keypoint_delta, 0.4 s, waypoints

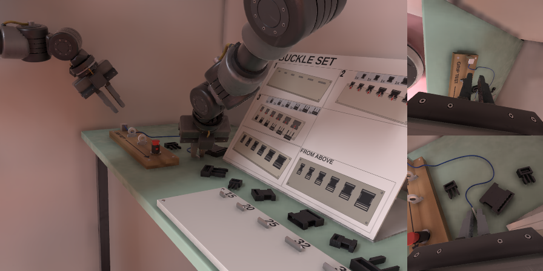R -4 268 872, -13 76 63, 98 0 21, 10. L -234 188 1014, 55 79 26, 69 -61 39, 14. Base. Camera 1064, 1 25 97, 100 -4 0

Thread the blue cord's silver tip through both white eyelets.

R499494502511502500492502496 L500500499501500500501500500 B500500500
